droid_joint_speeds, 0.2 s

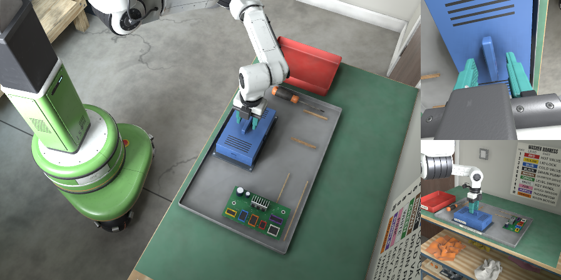R joints -53 77 102 111 -73 -84 42, 713 -32 99, 0 0 -100, -98 22 0, 45. Torso joints 517. Base. Camera 770 -750 1187, -13 49 -86, 97 24 -1

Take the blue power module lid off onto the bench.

[0.01, -0.08, 0.08, -0.07, 0.10, 0.06, 0.02, 0.52, 0.000, 0.000, 0.000, 0.00]
